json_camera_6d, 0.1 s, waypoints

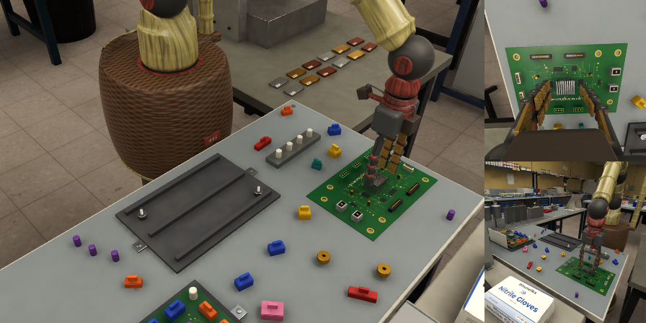R 308 19 1029, -2 76 65, -71 44 -54, 62. Base. Camera 1610, 1 -76 -65
{"arm": {"position": [0.308, 0.019, 1.029], "rotation": [0.699, 0.472, -0.537, -0.715, 0.445, -0.540], "gripper": 0.062}, "base": [0.000, 0.000, 0.000]}

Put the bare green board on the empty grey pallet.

{"arm": {"position": [0.308, 0.035, 1.042], "rotation": [0.710, 0.463, -0.530, -0.704, 0.453, -0.547], "gripper": 0.022}, "base": [0.001, 0.000, 0.000]}
